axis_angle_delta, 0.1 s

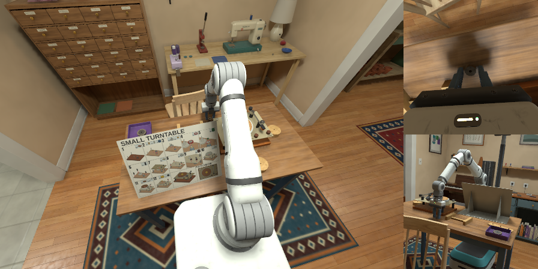R 699 -51 820, 1 -1 -100, -8 -100 1, 35. Base. Head -11 51. Camera -1 136 1546, 61 -11 -78, -18 -98 0

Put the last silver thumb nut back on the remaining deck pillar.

position: 0.0 0.0 -0.4; rotation: -0.07 -1.00 0.03 0.1
base: 0.0 0.0 0.0
